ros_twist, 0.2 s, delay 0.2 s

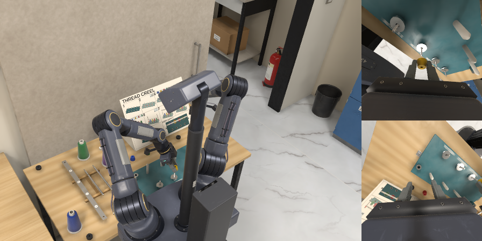R 386 -413 181, -1 0 -100, -64 76 0, 50. L 272 -184 98, -31 -31 -90, 71 -71 0, 26. Base. Camera -657 625 1436, 57 -51 -64, -62 -78 7

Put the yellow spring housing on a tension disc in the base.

right_twist: {linear: {x: 0.000, y: 0.000, z: 0.000}, angular: {x: 0.00, y: 0.00, z: 0.00}}
right_gripper: {position: 0.050}
left_twist: {linear: {x: -0.001, y: -0.002, z: -0.003}, angular: {x: 0.00, y: 0.00, z: 0.00}}
left_gripper: {position: 0.013}
cmd_vel: {linear: {x: 0.000, y: 0.000}, angular: {z: 0.00}}
